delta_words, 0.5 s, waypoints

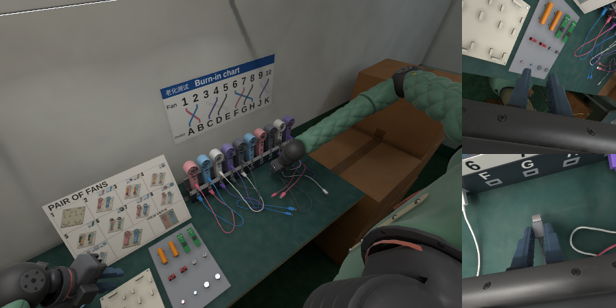R 167 790 774, -26 88 39, 82 0 57, 15. L -324 587 217, 31 87 39, 54 -50 68, 24. Base. Camera 842, -4 66 75, 100 5 0

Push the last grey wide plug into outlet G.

R left 32 down 15 away 46 tipaway 0 close 15 L left 1 away 1 B500500500
